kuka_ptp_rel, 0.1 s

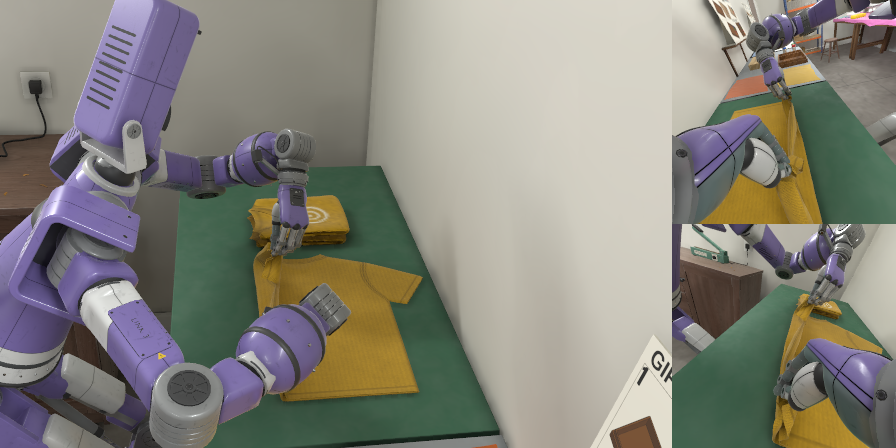R joints 92 61 -66 112 111 -74 -35, 384 -152 68, -32 0 -95, 8 100 -3, 0, tips 13 51 119, 22 47 123, 4 59 127, -12 49 122. L joints 74 45 -27 114 97 -99 -14, 402 148 124, -33 0 -94, -25 96 9, 0, tips 15 -47 122, 17 -60 126, 4 -54 125, -12 -50 122. Torso joints 338. Base. Camera 304 -1241 985, 14 86 -50, 99 -14 4

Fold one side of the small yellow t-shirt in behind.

R: PTP_REL {A1 0.04, A2 -0.76, A3 -0.04, A4 -1.60, A5 0.79, A6 -0.76, A7 -0.54}
L: PTP_REL {A1 1.79, A2 -0.29, A3 -2.29, A4 -3.19, A5 1.35, A6 -0.12, A7 -1.83}
